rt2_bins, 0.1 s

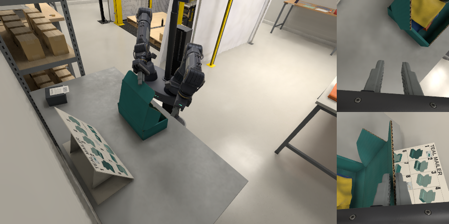R 480 182 305, 65 61 -45, 64 -13 75, 8. L 504 432 272, 11 -24 -97, -91 -42 0, 28. Base. Camera 1067 756 885, -61 -39 -69, -61 78 10

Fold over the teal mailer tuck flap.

0 127 128 126 126 118 128 238 128 128 128 128 128 128 191 128 128 128
